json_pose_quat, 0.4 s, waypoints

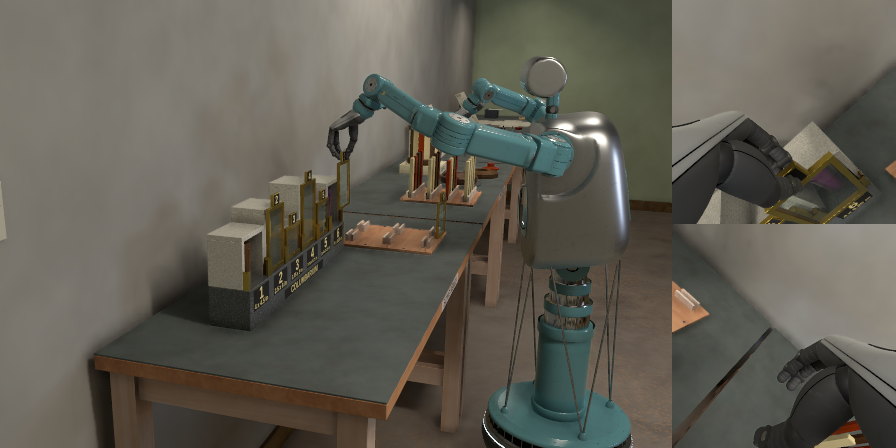R 445 -336 264, 0 0 -100, 100 -1 0, 56, tips 14 11 124, 21 82 126, 4 82 126. L 662 272 299, 0 0 -100, -100 1 0, 2, tips 15 -39 124, 21 -56 126, 4 -56 125. Base. Camera 54 2225 612, 30 -92 -25, -95 -31 1
{"right": {"position": [0.445, -0.336, 0.264], "rotation": [0.001, -0.712, -0.702, 0.002], "gripper": 0.056, "thumb": [0.014, 0.011, 0.124], "index": [0.021, 0.082, 0.126], "middle": [0.004, 0.082, 0.126]}, "left": {"position": [0.662, 0.272, 0.299], "rotation": [0.000, -0.704, 0.710, -0.002], "gripper": 0.002, "thumb": [0.015, -0.039, 0.124], "index": [0.021, -0.056, 0.126], "middle": [0.004, -0.056, 0.125]}, "base": [0.000, 0.000, 0.000]}

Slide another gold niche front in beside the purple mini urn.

{"right": {"position": [0.444, -0.336, 0.264], "thumb": [0.015, 0.011, 0.124], "middle": [0.004, 0.083, 0.126]}, "left": {"position": [0.680, 0.271, 0.293], "rotation": [0.020, -0.698, 0.714, -0.044], "gripper": 0.000, "thumb": [0.017, -0.055, 0.118], "index": [0.020, -0.045, 0.122], "middle": [0.005, -0.050, 0.122]}}
